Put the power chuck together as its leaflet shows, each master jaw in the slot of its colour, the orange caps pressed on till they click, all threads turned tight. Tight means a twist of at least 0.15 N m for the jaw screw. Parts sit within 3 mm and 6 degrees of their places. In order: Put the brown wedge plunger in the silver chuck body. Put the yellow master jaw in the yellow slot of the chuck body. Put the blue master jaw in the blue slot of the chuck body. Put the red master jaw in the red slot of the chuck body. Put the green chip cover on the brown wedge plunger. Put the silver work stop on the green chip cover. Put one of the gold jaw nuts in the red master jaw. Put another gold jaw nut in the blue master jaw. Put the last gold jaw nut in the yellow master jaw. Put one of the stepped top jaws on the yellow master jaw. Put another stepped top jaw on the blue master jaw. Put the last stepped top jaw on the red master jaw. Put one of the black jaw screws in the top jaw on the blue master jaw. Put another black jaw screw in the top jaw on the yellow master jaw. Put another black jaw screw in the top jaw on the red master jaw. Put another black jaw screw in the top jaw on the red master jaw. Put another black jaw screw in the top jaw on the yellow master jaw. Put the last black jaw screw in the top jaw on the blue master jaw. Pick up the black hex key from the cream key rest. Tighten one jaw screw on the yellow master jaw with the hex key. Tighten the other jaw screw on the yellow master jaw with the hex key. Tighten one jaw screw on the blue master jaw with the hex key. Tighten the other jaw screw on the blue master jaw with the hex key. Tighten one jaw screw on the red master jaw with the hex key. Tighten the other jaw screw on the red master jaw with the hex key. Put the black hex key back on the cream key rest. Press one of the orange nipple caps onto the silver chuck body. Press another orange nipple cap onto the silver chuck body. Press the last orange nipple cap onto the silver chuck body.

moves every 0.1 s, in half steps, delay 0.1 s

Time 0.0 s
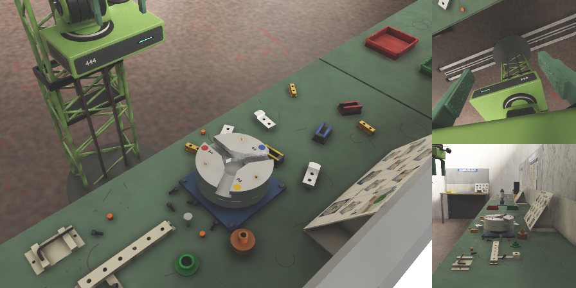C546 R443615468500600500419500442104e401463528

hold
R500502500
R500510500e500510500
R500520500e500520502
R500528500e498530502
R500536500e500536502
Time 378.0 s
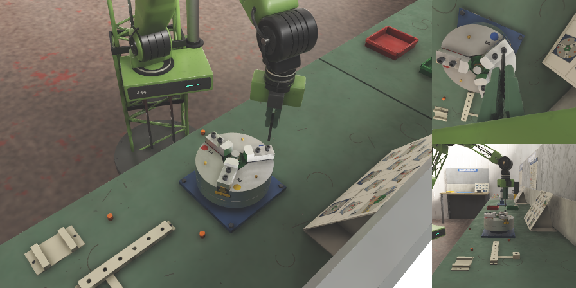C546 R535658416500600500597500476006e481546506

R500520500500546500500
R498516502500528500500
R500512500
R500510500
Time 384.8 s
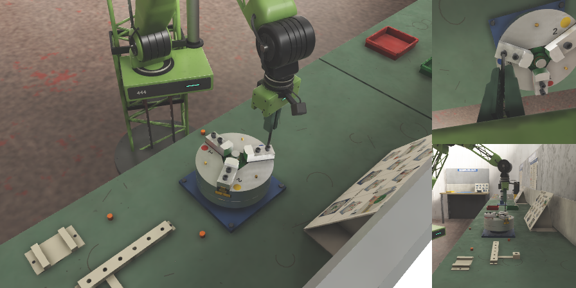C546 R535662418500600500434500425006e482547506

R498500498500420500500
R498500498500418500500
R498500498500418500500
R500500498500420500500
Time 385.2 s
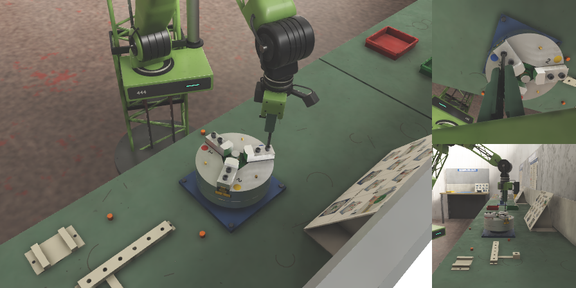C546 R535662418500600500488500401006e482547506

R500500498500420500500
R501500496500418500500
R501500496500418500500
R501500496500418500500
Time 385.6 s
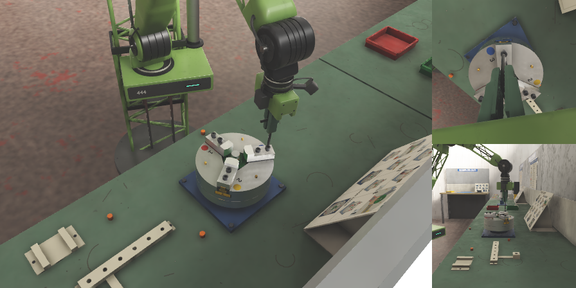C546 R535662417500600500547500412006e482547505

R502500498500418500500
R502500498500420500500
R502500498500420500500
R502502498500436500500
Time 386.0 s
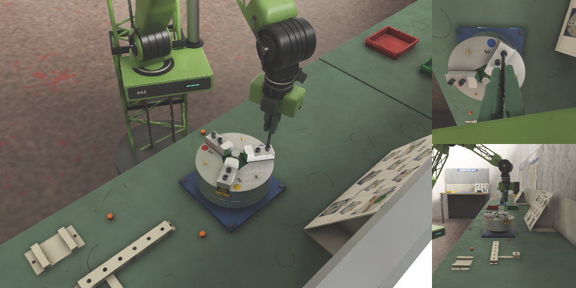C546 R535662417500600500589500454006e482547505

R500508500500468500500
R500512500
R500512500
R500512500
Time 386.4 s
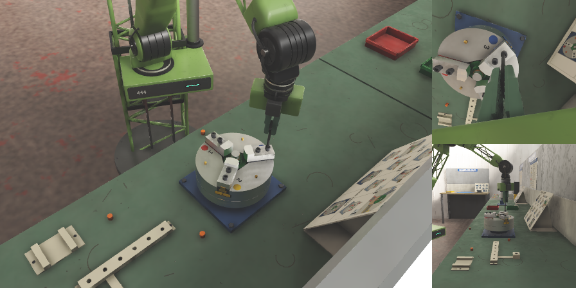C546 R535663416500600500597500474006e482548504

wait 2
R500508500
R500504500
R502504498
hold
R503502496
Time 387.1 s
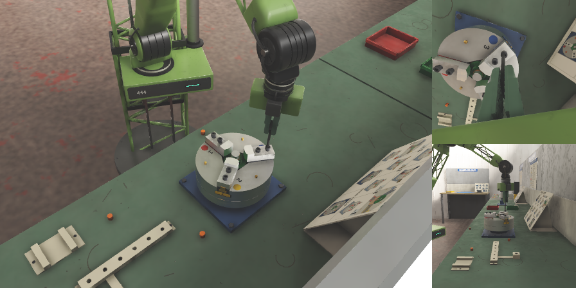C546 R535663416500600500597500474006e483548504

R503504496
R500506500
R500510500
hold
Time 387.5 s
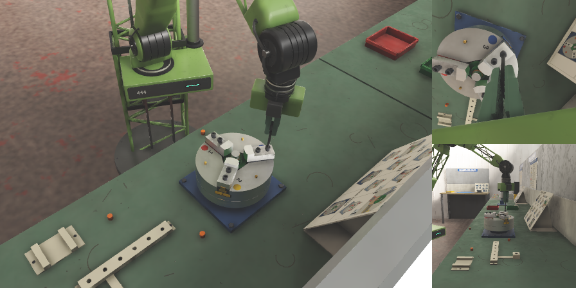C546 R536664416500600501597501474006e483548504

hold
R500500500498534500500
R498500502498568500500
R498500502500580500500
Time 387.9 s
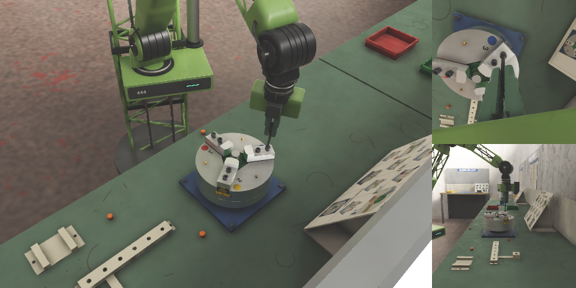C546 R535665416500600500594500465006e483548504

R498500502500580500500
R498500502500580500500
R499500504500580500500
R499500504500580500500
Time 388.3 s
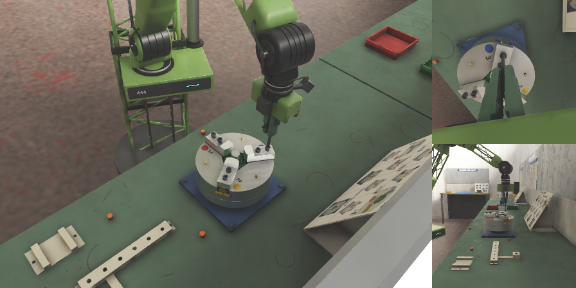C546 R535665417500600500558500418006e482548504

R499500504500580500500
R499500504500582498500
R502500502502582498500
R502500502502580500500
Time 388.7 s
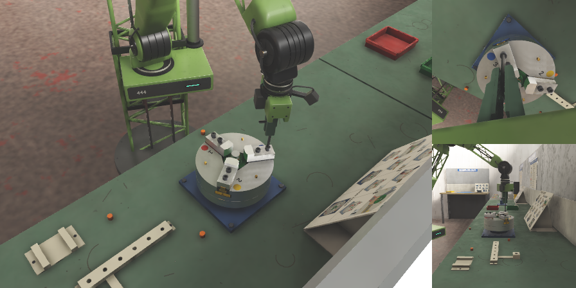C546 R535665417500600500501500400006e482547505

R502500502500580500500
R501500504498580500500
R504500503500582498500
R504500503502582498500
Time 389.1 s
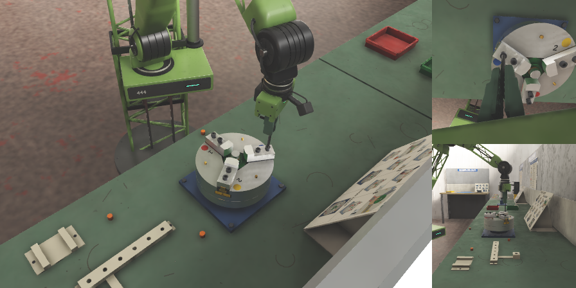C546 R535665418500600500445500417006e482547505

R504500501500580500500
R504500501500580500500
R504500501500580500500
R502500500500582498500
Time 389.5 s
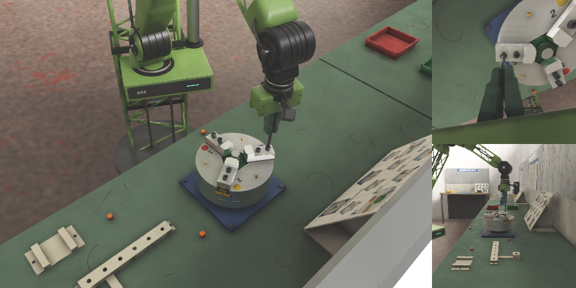C546 R536665418500600500407500463006e483547505

R502500500498582500500
R502500500500580500500
R502500498500580500500
R502500498500580500500
